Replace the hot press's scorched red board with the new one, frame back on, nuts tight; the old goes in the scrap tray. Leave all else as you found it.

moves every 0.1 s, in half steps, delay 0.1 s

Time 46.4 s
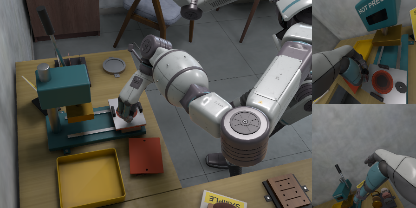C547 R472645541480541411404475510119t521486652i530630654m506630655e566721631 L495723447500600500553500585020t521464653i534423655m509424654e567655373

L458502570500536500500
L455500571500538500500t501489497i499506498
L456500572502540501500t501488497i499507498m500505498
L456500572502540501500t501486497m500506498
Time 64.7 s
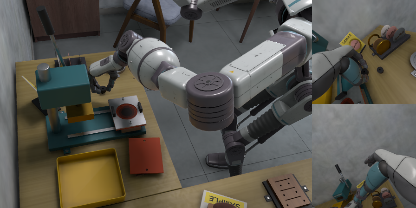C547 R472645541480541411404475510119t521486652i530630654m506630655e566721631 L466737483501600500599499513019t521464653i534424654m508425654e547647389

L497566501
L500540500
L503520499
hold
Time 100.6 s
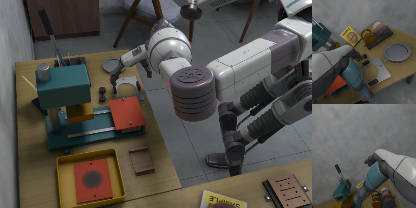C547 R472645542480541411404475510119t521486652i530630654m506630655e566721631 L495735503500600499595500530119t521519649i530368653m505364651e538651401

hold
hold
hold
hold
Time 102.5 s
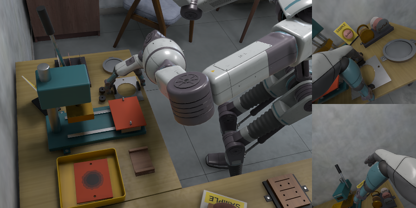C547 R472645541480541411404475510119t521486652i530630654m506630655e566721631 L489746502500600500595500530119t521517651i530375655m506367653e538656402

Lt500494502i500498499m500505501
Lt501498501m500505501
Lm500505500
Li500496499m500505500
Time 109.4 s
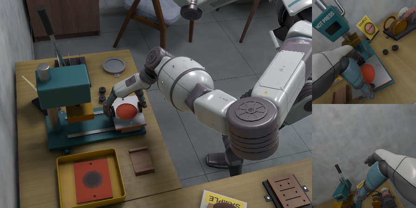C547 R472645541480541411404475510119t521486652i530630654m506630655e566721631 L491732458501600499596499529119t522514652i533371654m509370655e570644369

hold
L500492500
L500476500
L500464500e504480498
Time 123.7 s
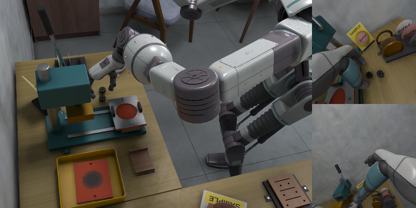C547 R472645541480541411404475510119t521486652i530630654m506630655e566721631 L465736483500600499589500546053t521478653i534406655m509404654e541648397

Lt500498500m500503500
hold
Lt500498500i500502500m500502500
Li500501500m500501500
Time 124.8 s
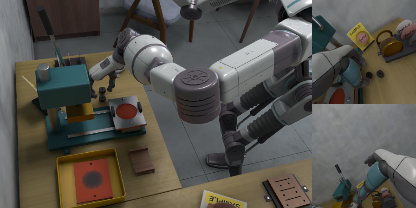C547 R472645541480541411404475510119t521486652i530630654m506630655e566721631 L466738483500600500589500546044t521474653i534411655m509410654e540650397

L499546502t500498500i500502500m500502500
L502528501t500497500i500503500
L500508500502500501500t501491498i500505499m500505499
Lt500500501i500500499m501500500
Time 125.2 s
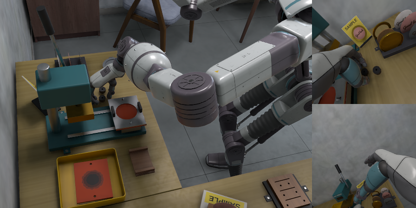C547 R472645541480541411404475510119t521486652i530630654m506630655e566721631 L466746483500600500589500546037t521470653i533414655m509413654e540653398

Lt500502500i500498500
Lm500498501
Lt500498500i500502501m500503501
Lt500496500i500504500m500504500
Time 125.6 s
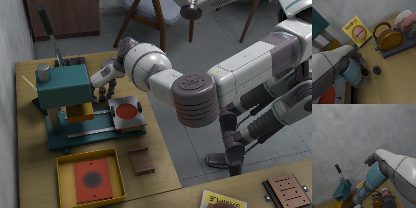C547 R472645541480541411404475510119t521486652i530630654m506630655e566721631 L466746483500600500589500546037t521470653i534413654m509413654e540653398

Li500505500m500505500
Lt500496500i500505500m500505500
Lt500497500i500504500m500505500
Lt500497500i500505500m500505500
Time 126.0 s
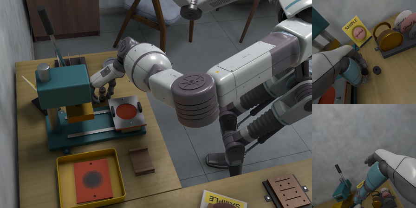C547 R472645541480541411404475510119t521486652i530630654m506630655e566721631 L466746483500600500589500546026t522465653i534419655m509419655e540653398

Lt500497500i500505500m500505500
Lt500501500i500502500m500505500
Lt500497499m500501499
Lt500491498i499503499m500502498
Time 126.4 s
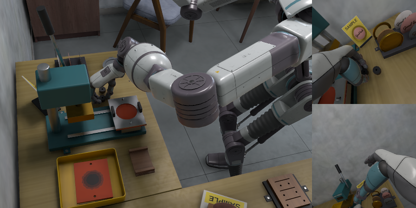C547 R472645541480541411404475510119t521486652i530630654m506630655e566721631 L466746483500600500589500546022t522466653i534423655m509423655e540653398

L500502500t501486497i499504499m499503498
Lt501490498
Lt501491498i500505498m500505498
hold
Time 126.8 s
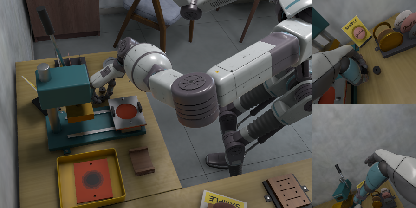C547 R472645541480541411404475510119t521486652i530630654m506630655e566721631 L466746483500600500589500546020t521463653i533422655m509422654e540653398

Lt501491498
Lt501490498i499505499
hold
L500496500m499506498
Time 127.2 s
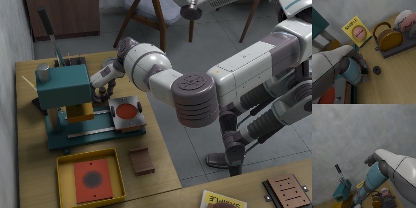C547 R472645541480541411404475510119t521486652i530630654m506630655e566721631 L466746483500600500589500546020t521463653i534423654m510423654e540653398

L501476498t502489497i499506498
L502448497
L506418490
L515404481t501488497e519446470
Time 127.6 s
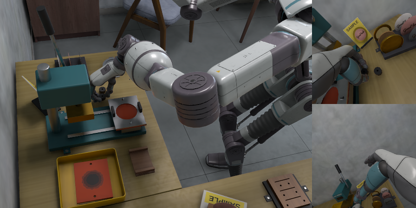C547 R472645541480541411404475510119t521486652i530630654m506630655e566721631 L466739483499600500589500546019t522463653i534423654m509423654e542649395

L531416458e537450453
L550438437t501487496i499507498m500506498e558464435
L564470418e575482424
L569490411e585492419
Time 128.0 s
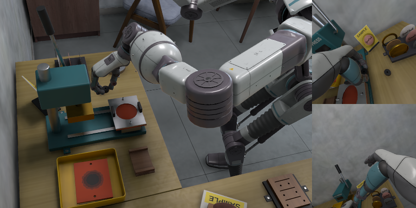C547 R472645542480541411404475510119t521486652i530630654m506630655e566721631 L474724473499600500589501546019t521463653i534423654m509423654e552641383

L570500409t502487497e590494422
L570500409e597498427
L569500414e602498430
L564504418e599498438
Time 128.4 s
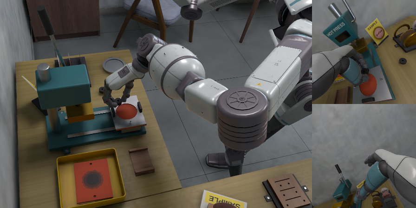C547 R472645541480541411404475510119t521486652i530630654m506630655e566721631 L488723455499600500589501546019t522463653i534423654m509423654e572641368

L550514437
L532522457
L515518481
hold
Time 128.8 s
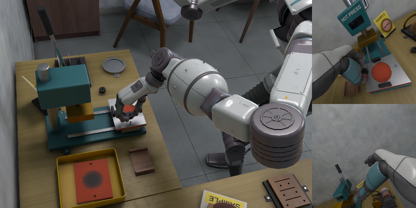C547 R472645541480541411404475510119t521486652i530630654m506630655e566721631 L497726443499600500589500546019t522463653i534423654m509423654e584642362

hold
hold
hold
hold
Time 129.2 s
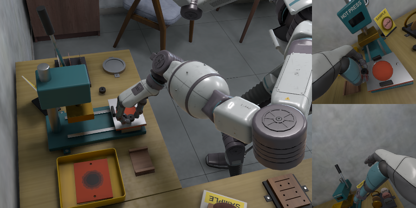C547 R472645541480541411404475510119t521486652i530630654m506630655e566721631 L497727443500600500589500546019t522463653i534423654m509423654e583642362

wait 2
L500502500
L500506500
L500512500
L500512500
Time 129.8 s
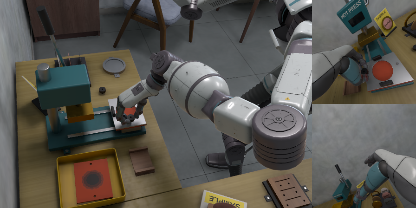C547 R472645541480541411404475510119t521486652i530630654m506630655e566721631 L497727443500600500589500546019t522463653i534423654m509423654e583642362

L500512500
L500512500
hold
hold
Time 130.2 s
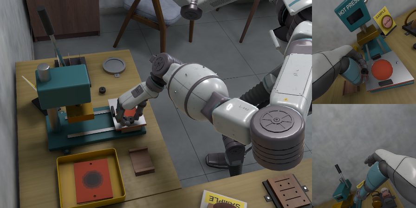C547 R472645541480541411404475510119t521486652i530630654m506630655e566721631 L497730443500600500589500546019t522463653i534424654m509423654e583643362

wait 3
Lt501492498i499503499m500503499
Lt500499500i500501500m500501500
Lt500501500i500499500m500499500
hold
Lt500501500i500499500m500499500
Li500499500m500499500
Lt500503500i500496500m500496500
hold
Li500498500
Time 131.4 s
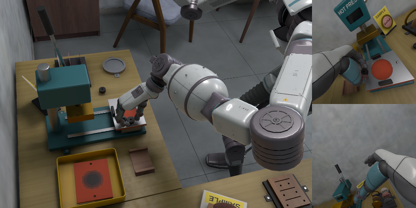C547 R472645541480541411404475510119t521486652i530630654m506630655e566721631 L497730443500600500589500546026t521466653i534420654m509420654e583643362

Lt501500500i500499500m500498500
Lt500499500m500499500
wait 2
L497500498t500503500i499496500m500497500
L493500496t500507500i499493500m500494500
L490500496t500510500i500490500m500491500
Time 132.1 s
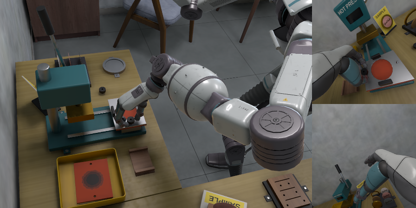C547 R472645541480541411404475510119t521486652i530630654m506630655e566721631 L497730443500600500589500546032t521468653i534416654m509416654e583643362

L488500500i500492500m500492500
L487500501
L487502499
L491500492
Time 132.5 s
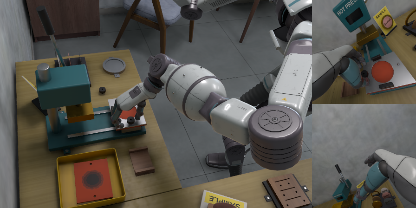C547 R472645541480541411404475510119t521486652i530630654m506630655e566721631 L494730443500600500589500546049t521476653i534407654m509407655e581643363

L494500484
L496500473
L495502463
L486502463
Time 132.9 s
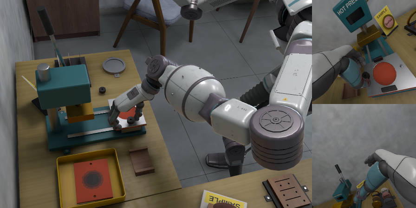C547 R472645542480541411404475510119t521486652i530630654m506630655e566721631 L493730439500600500589500546056t522483654i534407654m509407655e584643361

L474502469500500500500t499492499
L465502487t501491499e487492506
L463502502t503490499
L465500521t505492500
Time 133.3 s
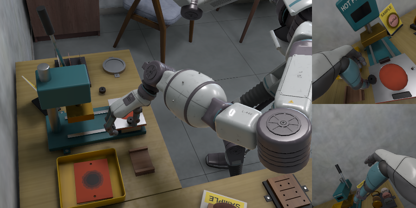C547 R472645541480541411404475510119t521486652i530630654m506630655e566721631 L489730434500600500589500546051t516478653i533407654m509407655e584642361

L477500533t508495501
L493500541t509500501
L510502540t508506501
L524502529t505509501
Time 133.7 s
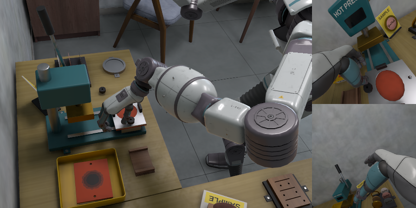C547 R472645541480541411404475510119t521486652i530630654m506630655e566721631 L485730440500600500589500545040t523467652i533407654m509407655e578642365

L534502514t501511501
L537502495t498510501
L535502482t496509501
L523502467t492507501
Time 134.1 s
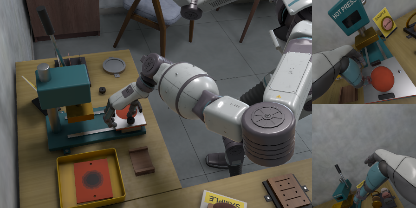C547 R472645542480541411404475510119t521486652i530630654m506630655e566721631 L491730442500600500589500546051t530478653i533407654m509407655e581643363

L510502462t491502500
L491504461t491497500
L476504471t494494499e508494495
L466502486t497492499e487492506
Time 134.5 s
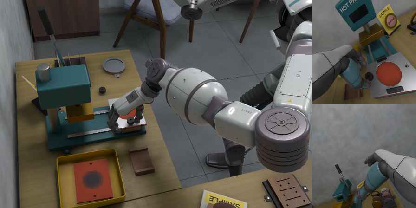C547 R473645541480541411404475510119t521486652i530630654m506630655e566721631 L492731436500600500589500546058t519485654i533407654m509407655e586643361

L463500502t500492499
L468500520t503492500
L477498533t507494501
L494500539t509498501
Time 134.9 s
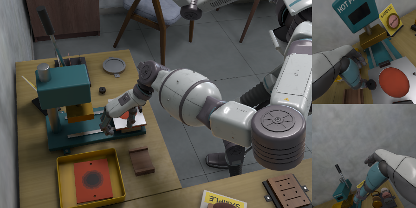C547 R472645541480541411404475510119t521486652i530630654m506630655e566721631 L486731436500600500589500546046t513473652i533407654m509407655e580642363

L510502540t510504501
L527502532t508509502
L536502518t505513502
L538502496t500514502
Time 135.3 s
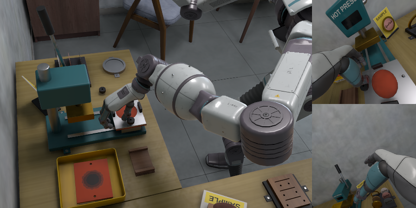C547 R472645542480541411404475510119t521486652i530630654m506630655e566721631 L487730443500600500589500546041t527468653i533407654m509407655e578643364

L534502484t497512501
L522504483t493509500
L511504490t491503499
Lt493499499
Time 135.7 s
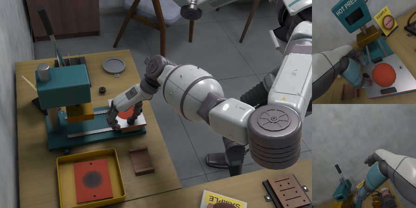C547 R473645541480541411404475510119t521486652i530630654m506630655e566721631 L493731441500600500589500546057t526484654i533407654m509407655e582643362

Lt494497499
Lt496495500
L501500491t497494500
L499500476t498493500
